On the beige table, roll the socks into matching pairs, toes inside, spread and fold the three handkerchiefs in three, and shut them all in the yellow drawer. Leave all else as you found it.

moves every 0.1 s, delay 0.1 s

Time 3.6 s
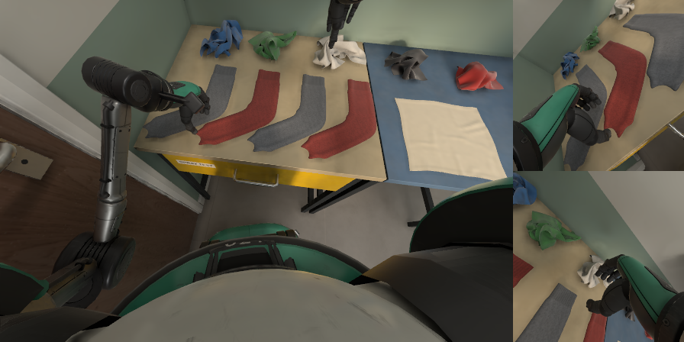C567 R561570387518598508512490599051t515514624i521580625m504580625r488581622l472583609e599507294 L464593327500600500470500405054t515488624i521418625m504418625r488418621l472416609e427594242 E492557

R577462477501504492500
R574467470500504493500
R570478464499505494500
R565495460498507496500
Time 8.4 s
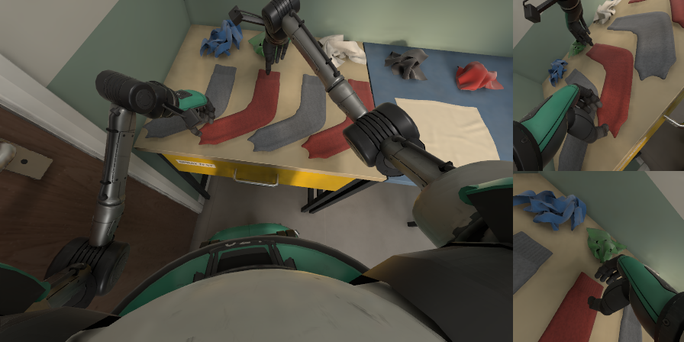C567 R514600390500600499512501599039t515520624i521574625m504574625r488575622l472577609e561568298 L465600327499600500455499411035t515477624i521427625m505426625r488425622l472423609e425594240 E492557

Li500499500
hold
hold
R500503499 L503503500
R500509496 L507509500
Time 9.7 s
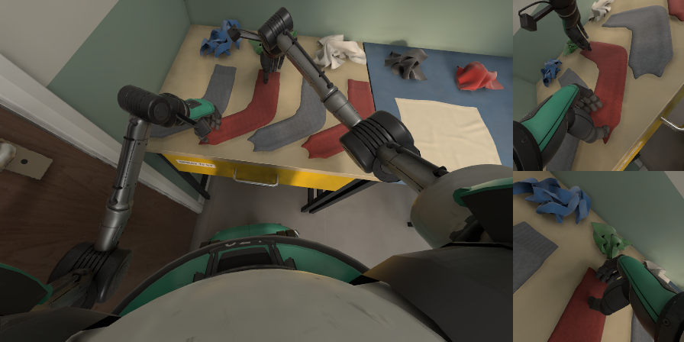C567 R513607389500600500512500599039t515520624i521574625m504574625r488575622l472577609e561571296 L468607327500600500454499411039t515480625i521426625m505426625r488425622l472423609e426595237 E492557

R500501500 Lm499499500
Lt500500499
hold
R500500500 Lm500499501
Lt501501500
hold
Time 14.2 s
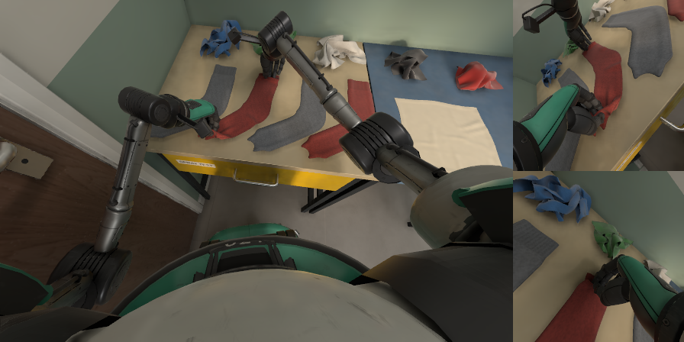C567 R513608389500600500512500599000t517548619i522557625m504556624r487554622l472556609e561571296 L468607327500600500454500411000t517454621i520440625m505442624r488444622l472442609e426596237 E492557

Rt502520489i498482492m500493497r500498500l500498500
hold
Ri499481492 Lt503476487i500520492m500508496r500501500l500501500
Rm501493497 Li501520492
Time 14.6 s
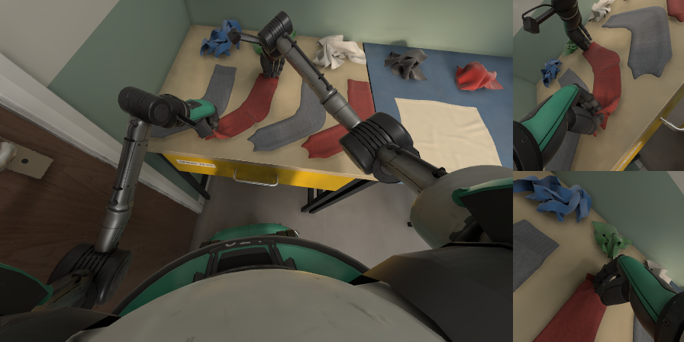C567 R513608389500600500512500599000t516549620i520558625m504555624r488552622l472554609e561571296 L469607327500600500454500411000t516454621i519441625m504443624r488446622l472444609e426596237 E492557

Rt503520489
Rl501499500 Lr500501500
Rt503520489i496485493m500492496r500499500
L500503500
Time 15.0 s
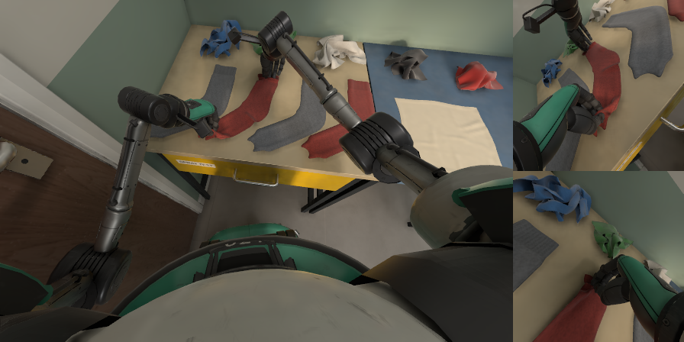C567 R513608389500600500512500599000t516549620i524554624m504555624r488552622l472554609e561571296 L468607327500600500454500411000t517454621i520441626m504443624r488447622l472445609e426595237 E492557

hold
Ri498484493
R501498500i498483493 L500499500
R501491500t505520489 L501492500
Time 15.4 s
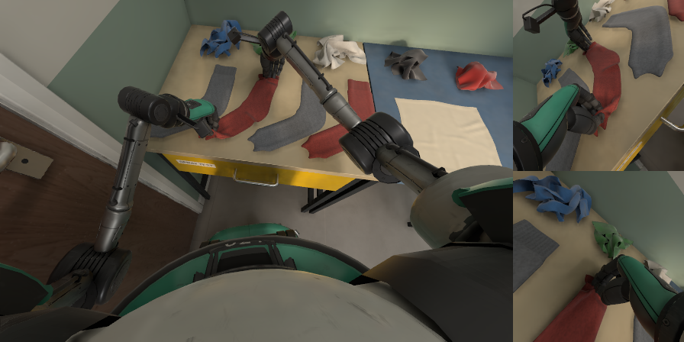C567 R513608389500600500512500599000t514550619i522554625m503555624r488551622l473553609e561571296 L468607327500600500454500411000t517454621i520441626m504443624r488447622l472445609e426595237 E492557

R501485500 L502486500l500501500
R500481499t506521489i501482492r500499500l500499500 L502482500m501508497
R500482498m502491496 L502481499
R501482498 L501481499
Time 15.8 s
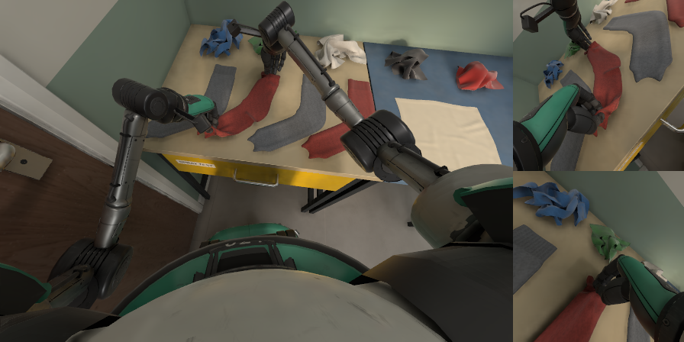C567 R513603388500600500512500599000t512550620i518554625m503555625r488550622l473553609e561570296 L469602327499600500454499411000t517454621i520440626m504443624r488447622l472446609e427595239 E492557

R501482499 L501482500
R501482499e503493505 L501482501t503476487i500521492
R500486499t506521488m501490495 L502487500
L501493500m500508496r500501500
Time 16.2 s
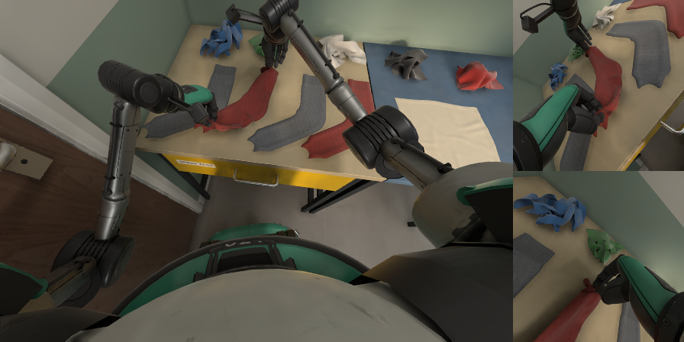C567 R514596388500600500512500599000t513550620i518555625m504556625r488550622l473552609e562568297 L469595327499600500455499411000t517454621i522441626m504444625r488447622l472446609e427594244 E492557

L500499499500501500500t501475486m500509496l500501500
hold
L500500500
Lt500474486r500501500
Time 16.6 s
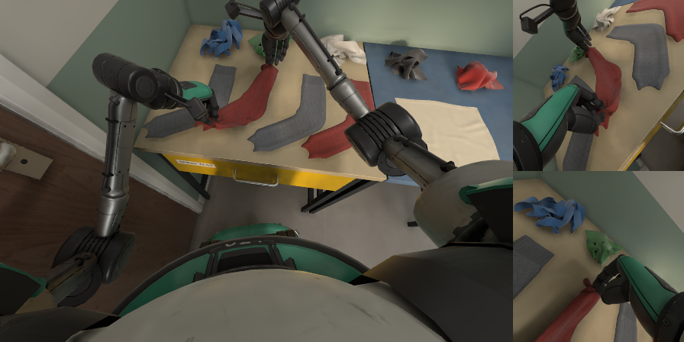C567 R514594387500600500512500599000t513550620i518555625m504556625r488550622l473552609e562568298 L470593326499600500454499411000t520454621i526441626m503444625r488448622l472447609e427594245 E492557

hold
hold
Li494521491m501508496l500501500
Lr500501500
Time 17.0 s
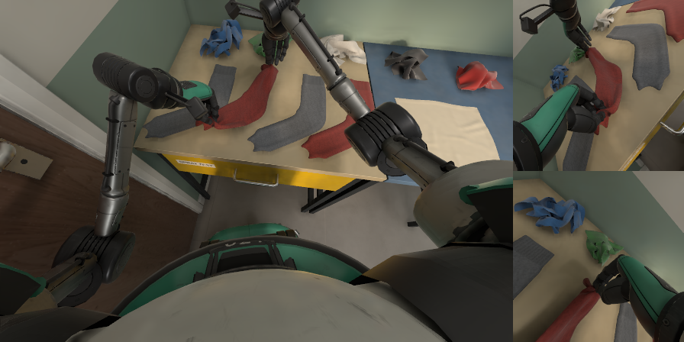C567 R514594387500600500512500599000t513550620i518555625m504556625r488550622l473552609e562568298 L470593327499600500454499411000t519452621i526441626m503446624r488449622l472447609e427594245 E492557

hold
hold
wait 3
R501485500 L501485501500501500500
R503470500 L503470502500503500500
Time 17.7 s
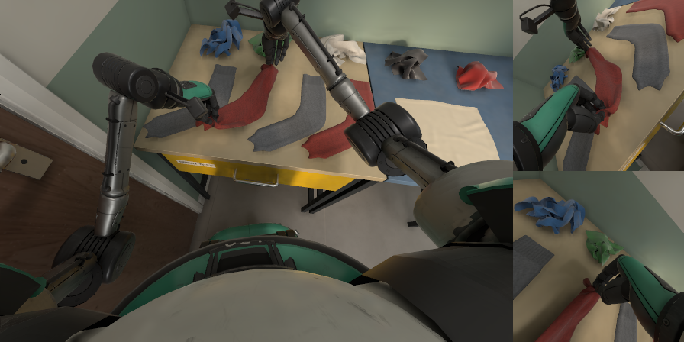C567 R514594387500600500512500599000t513550620i518555625m504556625r488550622l473552609e562568298 L470593326499600500454499411000t519453621i526441626m504446624r488450622l472448609e427594245 E492557

R505461499 L505462502500504500500
R507466498 L508466501500504499500e500487527
R508473498 L509473500500504499500e494486523
R509481499 L510481499500504500500e495489518
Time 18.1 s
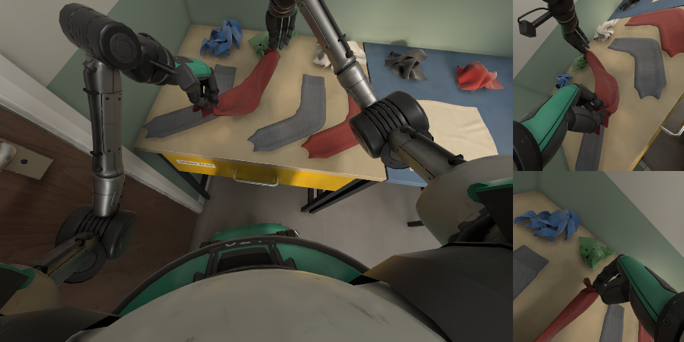C567 R516580387500600500512500599000t513550620i518555625m504556625r488550622l473552609e563564300 L472579327500600500449500414000t519453621i526441626m504446624r488450622l472448609e428590255 E492557

R513490498 L513489498500504500500
R518495497 L519494497500503500500
R524499494 L526497495500503500500e501494509
R530499493 L531499493e501493510
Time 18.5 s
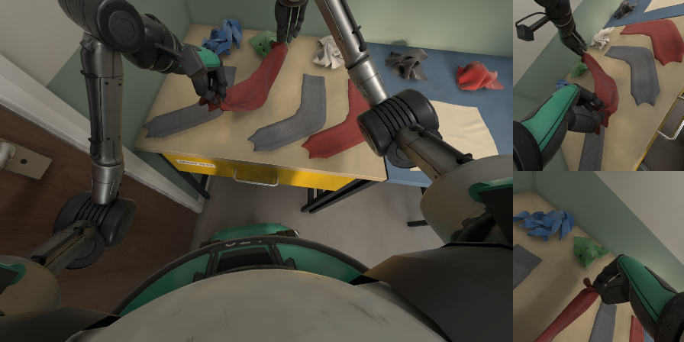C567 R522576386500600500512500599000t513550620i518555625m504556625r488550622l473552609e566563300 L478575326500600500445500416000t519452621i526441626m504446624r488450622l472448609e428587260 E492557

R537499491 L537499491500502500500e505493511
R542499490 L543498489500502499500e507491515
R548499489 L549497488500503499500e503484522
R551499488 L552498487e502479527
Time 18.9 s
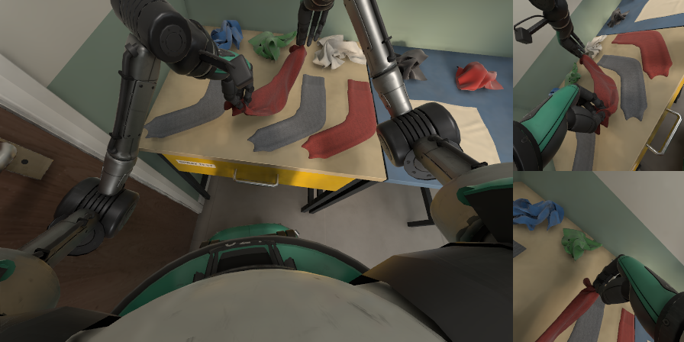C567 R537576383500600500512500599000t513550620i518555625m504556625r488550622l473552609e576566296 L494575323500600500443500418000t519452621i526441626m504446624r488450622l472448609e429584265 E492557

R554499488 L554499487500503500500i494522491e506474529
R556499487 L555499486e512471530
R557499487 L557499485500503499500e517469530
R557500486 L558499485i490518492e523469529
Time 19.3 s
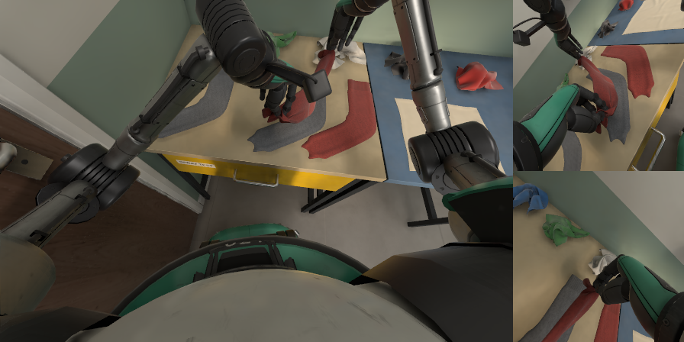C567 R559576377500600500512500599000t513550620i518555625m504556625r488550622l473552609e591567288 L516575318499600500440499420000t518451621i530445625m504446624r488450622l472448609e432573277 E492557

R556499487 L556498486500503499500t502476487e533476521
R555499487 L555498486e540484513
R552499488 L553498486500503499500m501508496e538479513
R549500488 L550499486500503499500e532469515
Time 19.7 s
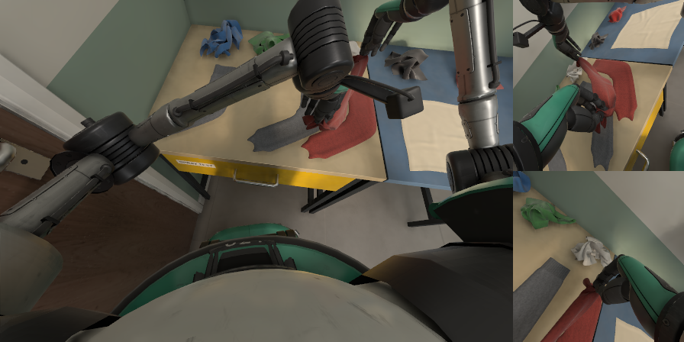C567 R582575372499600500512500599000t513550620i518555625m504556625r488550622l473552609e604566278 L538575313499600500438499422000t517451621i528444626m503445624r488450622l472448609e445563286 E492557

R545499489 L545499488e527464514
R541499491 L540499489500502499500e526466510
R534500492 L534499491500503499500e523472506
R527500493 L528498492500503499500e520477503
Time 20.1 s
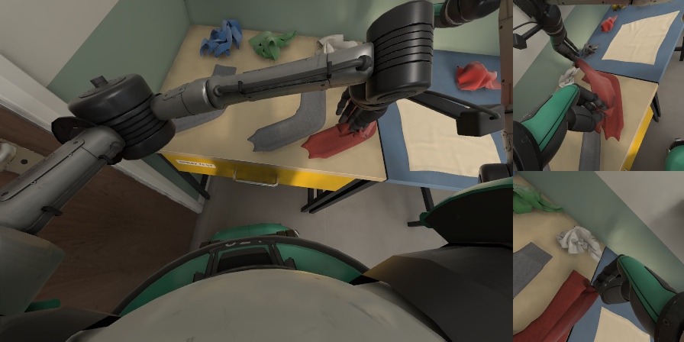C567 R600575368499600500512500599000t513550620i518555625m504556625r488550622l473552609e611563269 L556575308499600500435499424000t517451621i528444626m503445625r488450622l472448609e457550291 E492557

R519499495 L520498495500502499500e514483502
R513500497 L513500496500502499500e508488501
R505503499 L505503499500500499500e502491502
R500506501 L501506501500498499500e499493502
